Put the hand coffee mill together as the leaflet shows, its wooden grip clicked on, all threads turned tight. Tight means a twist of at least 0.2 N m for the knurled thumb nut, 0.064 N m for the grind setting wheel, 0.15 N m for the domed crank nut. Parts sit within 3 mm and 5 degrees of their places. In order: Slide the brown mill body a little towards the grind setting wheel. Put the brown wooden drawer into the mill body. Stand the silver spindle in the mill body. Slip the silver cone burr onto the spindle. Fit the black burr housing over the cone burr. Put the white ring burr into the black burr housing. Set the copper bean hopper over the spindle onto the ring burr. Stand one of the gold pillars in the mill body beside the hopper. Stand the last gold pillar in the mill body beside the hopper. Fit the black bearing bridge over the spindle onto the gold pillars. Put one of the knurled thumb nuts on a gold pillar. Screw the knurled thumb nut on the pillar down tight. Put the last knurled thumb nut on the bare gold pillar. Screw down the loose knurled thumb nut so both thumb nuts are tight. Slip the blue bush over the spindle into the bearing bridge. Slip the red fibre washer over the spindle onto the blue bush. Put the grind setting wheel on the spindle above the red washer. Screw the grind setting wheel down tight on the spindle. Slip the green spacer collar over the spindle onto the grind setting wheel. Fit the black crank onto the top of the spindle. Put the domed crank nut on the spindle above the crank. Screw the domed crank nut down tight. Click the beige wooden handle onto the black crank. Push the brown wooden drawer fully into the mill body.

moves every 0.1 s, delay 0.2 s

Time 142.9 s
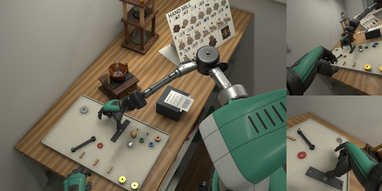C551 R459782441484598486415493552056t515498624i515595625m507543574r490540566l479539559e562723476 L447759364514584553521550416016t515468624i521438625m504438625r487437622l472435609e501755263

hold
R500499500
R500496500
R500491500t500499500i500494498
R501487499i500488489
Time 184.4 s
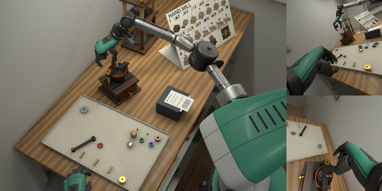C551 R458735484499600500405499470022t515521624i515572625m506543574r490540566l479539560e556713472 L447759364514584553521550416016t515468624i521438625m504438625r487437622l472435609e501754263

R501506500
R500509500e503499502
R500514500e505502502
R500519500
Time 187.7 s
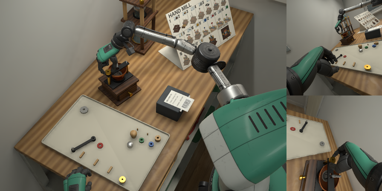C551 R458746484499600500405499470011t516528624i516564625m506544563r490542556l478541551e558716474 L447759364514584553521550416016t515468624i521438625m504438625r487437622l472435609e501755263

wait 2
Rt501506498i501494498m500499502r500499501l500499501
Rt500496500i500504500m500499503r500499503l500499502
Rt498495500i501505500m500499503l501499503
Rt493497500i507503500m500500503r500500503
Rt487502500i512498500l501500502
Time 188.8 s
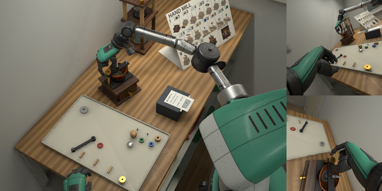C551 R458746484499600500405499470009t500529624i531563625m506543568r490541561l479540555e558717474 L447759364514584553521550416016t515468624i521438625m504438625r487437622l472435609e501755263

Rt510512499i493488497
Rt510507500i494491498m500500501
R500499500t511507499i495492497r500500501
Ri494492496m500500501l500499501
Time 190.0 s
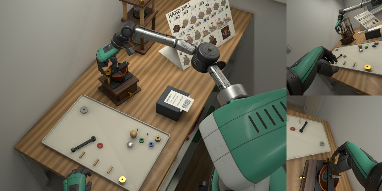C551 R458746485499600500405499470010t516528625i516563625m506543570r491540563l478539556e558717474 L447759364514584553521550416016t515468624i521438625m504438625r487437622l472435609e501755263

Rt501496500i499505500
Rt496497500i503503500
Rt489500500i510499500
Rt484505500i515495500
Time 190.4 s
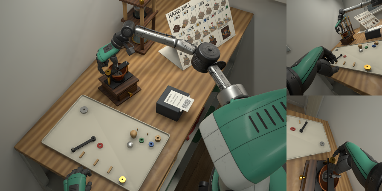C551 R458746484499600500405499470017t516524625i516568625m506543570r491540563l478539556e558716474 L447759364514584553521550416016t515468624i521438625m504438625r487437622l472435609e501755263

Rt485508500i513493500
Rt494509499i506492499
Rt503511499i497489498
Rt510513499i493487497
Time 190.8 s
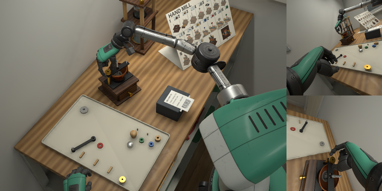C551 R458746484499600500405499470007t499530625i532561625m506543570r491540563l478539556e558716474 L447759364514584553521550416016t515468624i521438625m504438625r487437622l472435609e501755263

Rt511508500
Ri495492497
Rt511507499i494492497
Rt511507498i493492496
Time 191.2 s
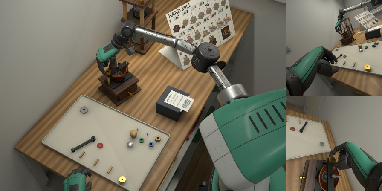C551 R458746484499600500405499470002t503534625i528558625m506543570r491540563l478539556e558716474 L447759364514584553521550416016t515468624i521438625m504438625r487437622l472435609e501755263

Rt512508497i493492496
Rt512509497i493491496
Rt512511496i494490496
Rt511512496i495489496
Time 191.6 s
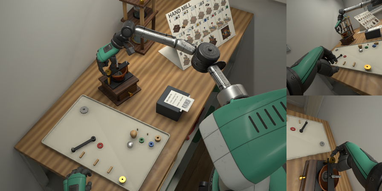C551 R458746484499600500405499470008t509529625i521562626m506543570r491540563l478539556e558716474 L447759364514584553521550416016t515468624i521438625m504438625r487437622l472435609e501755263

Rt509513496
Rt504500500i497501500
Rt503497500i499504500
Rt502496500i499505500
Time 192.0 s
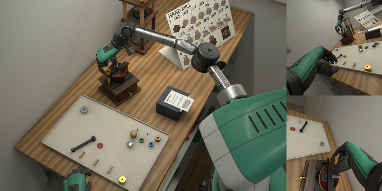C551 R458746485499600500405499470011t516527625i515563625m506543570r491540563l478539556e558716474 L447759364514584553521550416016t515468624i521438625m504438625r487437622l472435609e501755263

Rt499497500i502504500
Rt491499500i507501500
Rt485503500i513497500
Rt484507500i514493500
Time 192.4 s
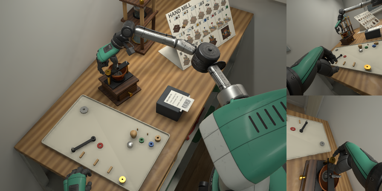C551 R458746484499600500405499470017t514524625i518568626m506543570r491540563l478539556e558716474 L447759364514584553521550416016t515468624i521438625m504438625r487437622l472435609e501755263

Rt490508499i509492499
Rt500510499i501490498
Rt508512499i495488498
Rt510512499i493488497
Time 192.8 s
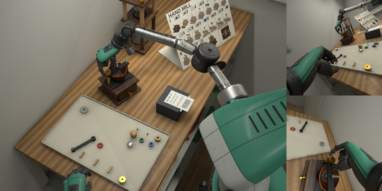C551 R458746484499600500405499470004t500532624i531559625m506543570r491540563l478539556e558716474 L447759364514584553521550416016t515468624i521438625m504438625r487437622l472435609e501755263

Rt510507500i494491498
Rt510507499i494492497
Rt511507498i494492496
Rt512508498i494492496
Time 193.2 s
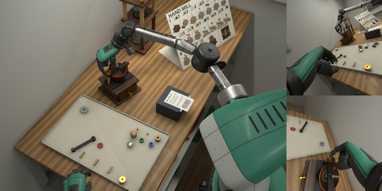C551 R458746484499600500405499470003t504533625i527558626m506543570r491540563l478539556e558716474 L447759364514584553521550416016t515468624i521438625m504438625r487437622l472435609e501755263

Rt512509497i493491496
Rt512510497
Rt512512496i495489496
Rt510513496i496489496
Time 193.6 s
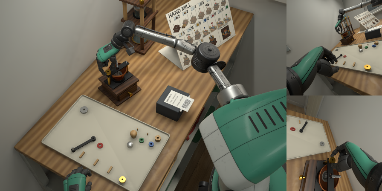C551 R458746484499600500405499470009t509529625i521562626m506543570r491540563l478539556e558716474 L447759364514584553521550416016t515468624i521438625m504438625r487437622l472435609e501755263

Rt509514496
Rt504499500i498502500
Rt502496500i499505500
Rt500495500
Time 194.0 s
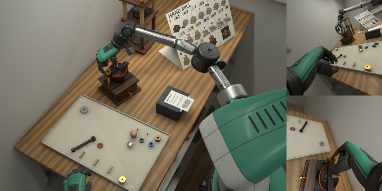C551 R458746485499600500405499470011t517528625i515564626m506543570r491540563l478539556e558716474 L447759364514584553521550416016t515468624i521438625m504438625r487437622l472435609e501755263

Rt494497500i505503500
R500500500t487501500i512499500
Rt483506500i515494500
Rt487508499i511492499
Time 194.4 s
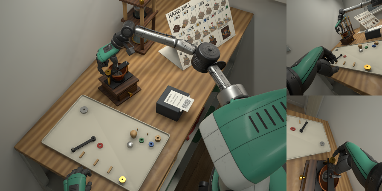C551 R458746484499600500405499470016t508524625i524567626m506543570r491540563l478539556e558716474 L447759364514584553521550416016t515468624i521438625m504438625r487437622l472435609e501755263

Rt496509499i504491499
Rt505511499i496489498
Rt510513499i493488497
Rt511508500
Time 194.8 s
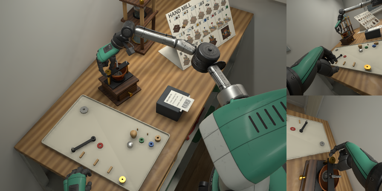C551 R458746484499600500405499470001t501534624i529557625m506543570r491540563l478539556e558717474 L447759364514584553521550416016t515468624i521438625m504438625r487437622l472435609e501755263

Ri495492497
Rt511507499i494492497
Rt512508498i494492496
Rt512508497i493492496
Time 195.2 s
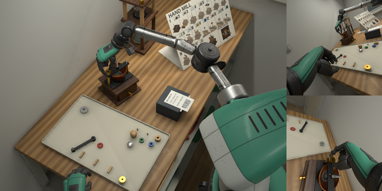C551 R458746484499600500405499470004t504532625i526559626m506543570r491540563l478539556e558716474 L447759364514584553521550416016t515468624i521438625m504438625r487437622l472435609e501755263

Rt512510497i494491496
Rt512511496i494490496
Rt511512496i496489496
Rt509513496
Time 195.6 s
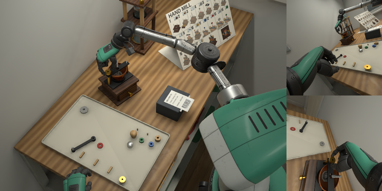C551 R458746484499600500405499470009t511529625i520562626m506543570r491540563l478539556e558717474 L447759364514584553521550416016t515468624i521438625m504438625r487437622l472435609e501755263

Rt504500500i498501500
Rt502497500i498504500
Rt502496500i498505500
Rt498497500i502504500
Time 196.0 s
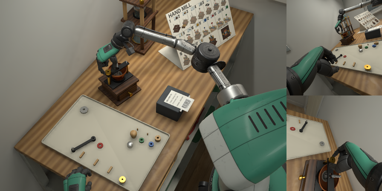C551 R458746484499600500405499470014t517526625i515565625m506543570r491540563l478539556e558717474 L447759364514584553521550416016t515468624i521438625m504438625r487437622l472435609e501755263

Rt490500500i509501500
Rt484504500i514496500
Rt485507500i514493500
Rt492508499i507492499
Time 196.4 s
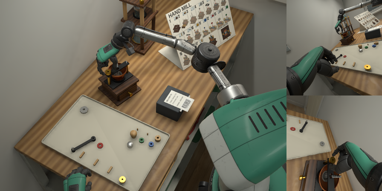C551 R458746484499600500405499470014t504526625i527566626m506543570r491540563l478539556e558717474 L447759364514584553521550416016t515468624i521438625m504438625r487437622l472435609e501755263

Rt502511499i499490498
Rt509513499i494487497
Rt509512499i493488497
Rt510507499i494492497
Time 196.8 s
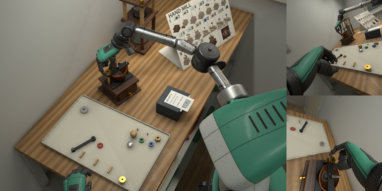C551 R458746484499600500405499470001t502534624i529557625m506543570r491540563l478539556e558717474 L447759364514584553521550416016t515468624i521438625m504438625r487437622l472435609e501755263

Rt511507499
Rt512507498i494492496
Rt512508497i494492496
Rt512509497i493491496
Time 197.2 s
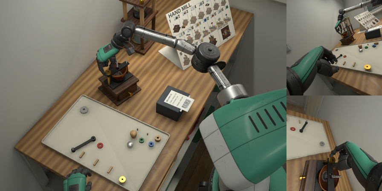C551 R458746484499600500405499470004t505532625i526559625m506543570r491540563l478539556e558717474 L447759364514584553521550416016t515468624i521438625m504438625r487437622l472435609e501755263

Rt512511496i494490496
Rt511512496i495489496
Rt510513496
hold
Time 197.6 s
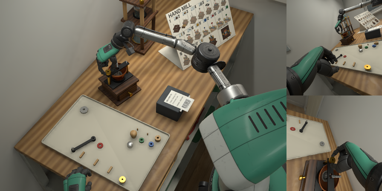C551 R458746484499600500405499470010t513528624i517563625m506543570r491540563l478539556e558717474 L447759364514584553521550416016t515468624i521438625m504438625r487437622l472435609e501755263

Rt503498500i498503500
Rt501495500i498506500
Rt500496500i500505500
Rt493498500i506502500
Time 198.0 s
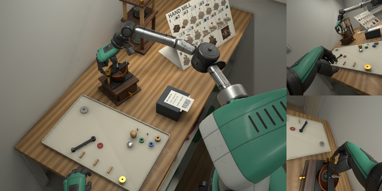C551 R458746484499600500405499470015t517525624i515567625m506543570r491540563l478539556e558717474 L447759364514584553521550416016t515468624i521438625m504438625r487437622l472435609e501755263

Rt486503500i512498500
Rt484507500i515494500
Rt489508500i510492500
Rt498509499i502491499
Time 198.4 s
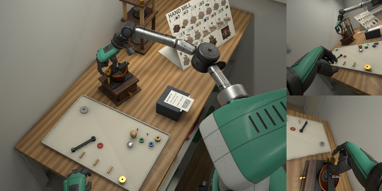C551 R458746484499600500405499470013t504526625i527566625m506543570r491540563l478539556e558717474 L447759364514584553521550416016t515468624i521438625m504438625r487437622l472435609e501755263

Rt506512499i495488498
Rt510513498i493487496
Rt511507499i495491497
Ri495492497
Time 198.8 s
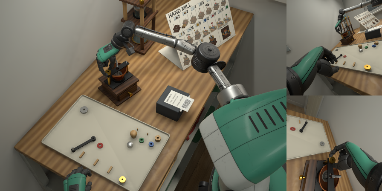C551 R458746484499600500405499470001t502534624i529557625m506543570r491540563l478539556e558717474 L447759364514584553521550416016t515468624i521438625m504438625r487437622l472435609e501755263

Rt511507499i494492497
Rt511508498i493492496
Rt512509498i493492496
Rt512510497i493491496
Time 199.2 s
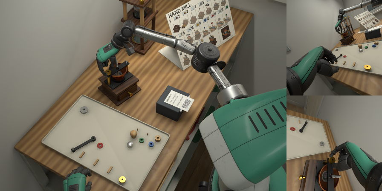C551 R458746484499600500405499470005t505531625i526560626m506543570r491540563l478539556e558717474 L447759364514584553521550416016t515468624i521438625m504438625r487437622l472435609e501755263

Rt512511496i494490496
Rt511512496
Ri498488496
Rt503499500i498502500
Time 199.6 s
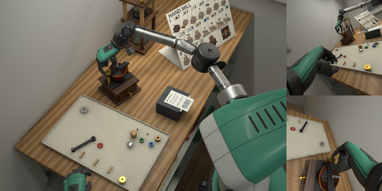C551 R458746485499600500405499470010t515528625i517563625m506543570r491540563l478539556e558717474 L447759364514584553521550416016t515468624i521438625m504438625r487437622l472435609e501755263

Rt502496500i499505500
Rt501496500i499505500
Rt496497500i503503500
Rt489501500i510499500
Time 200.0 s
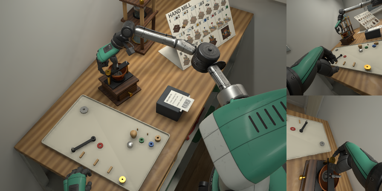C551 R458746484499600500405499470016t517524625i515567625m506543570r491540563l478539556e558717474 L447759364514584553521550416016t515468624i521438625m504438625r487437622l472435609e501755263

Rt484505500i515495500
Rt486508500i514493500
Rt494509499i506492499
Rt503511499i497490498
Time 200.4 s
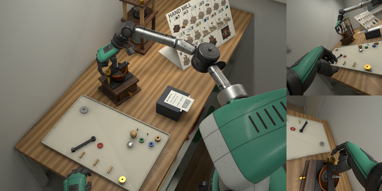C551 R458746484499600500405499470009t500529625i531562626m506543570r491540563l478539556e558717474 L447759364514584553521550416016t515468624i521438625m504438625r487437622l472435609e501755263

Rt509512499i492487497
Rt511508500
Ri495492497
Rt511507499i495492497
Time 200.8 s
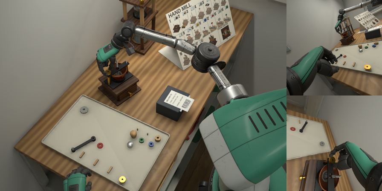C551 R458746484499600500405499470001t502534625i528557625m506543570r491540563l478539556e558717474 L447759364514584553521550416016t515468624i521438625m504438625r487437622l472435609e501755263

Rt511508498i494492496
Rt512508497i494491496
Rt512509497i493491496
Rt512511496i494490496
